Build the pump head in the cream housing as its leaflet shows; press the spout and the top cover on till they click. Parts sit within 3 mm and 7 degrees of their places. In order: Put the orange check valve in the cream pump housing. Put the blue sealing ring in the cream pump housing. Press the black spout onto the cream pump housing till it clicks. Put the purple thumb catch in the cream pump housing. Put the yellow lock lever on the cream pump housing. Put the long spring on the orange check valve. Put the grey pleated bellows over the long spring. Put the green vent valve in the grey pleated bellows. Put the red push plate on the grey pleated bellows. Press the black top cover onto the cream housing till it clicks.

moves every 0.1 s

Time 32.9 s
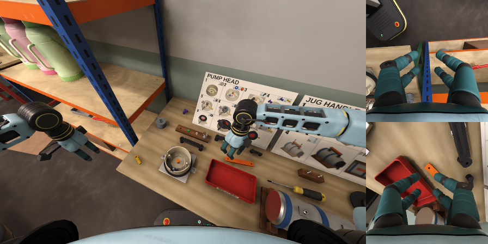C550 R555621310507599487583502556026t519479631i519521631m481520631r481480631e611545277 L402612305500600500413500549032t519524631i519476631m481476631r481524631e370545236

R565514514507475504500
R564513514507475504500
R564513514506475505500
R563513513506476505500
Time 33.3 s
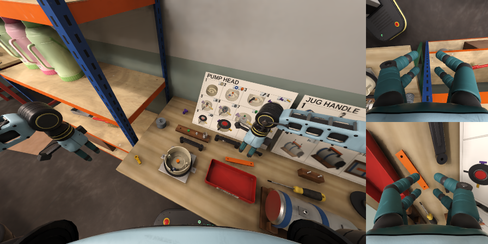C550 R575625315504600495565501576026t519479631i519521631m481520631r481480631e619546263 L402612305500600500413500549032t519524631i519476631m481476631r481524631e370545236

R559512512505479505500
R550511510504483504500
R534507507503489502500
hold
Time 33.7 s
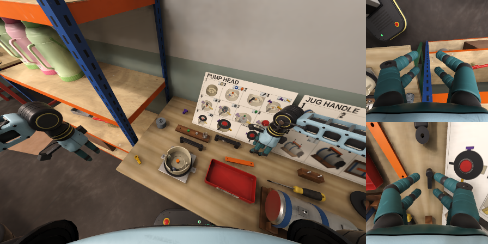C550 R590629318500600499551501586026t519479631i519521631m481520631r481480631e622548254 L402612306500600500413500549032t519524631i519476631m481476631r481524631e370545236

R507500501501497500500
hold
hold
hold
R501511499
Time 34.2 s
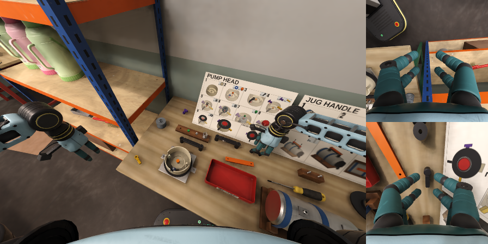C550 R591629318500600500549500587026t519479631i519521631m481520631r481480631e623548254 L402612306500600500413500549032t519524631i519476631m481476631r481524631e370545236

R501523499
R501530499
R500528499
R500519499
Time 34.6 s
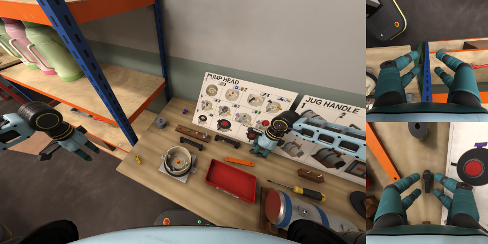C550 R591636318500600500549500587026t519479631i519521631m481520631r481480631e622549256 L402612306500600500413500549032t519524631i519476631m481476631r481524631e370545236

hold
hold
Rt500505500i500496500m500495500r500505500
hold
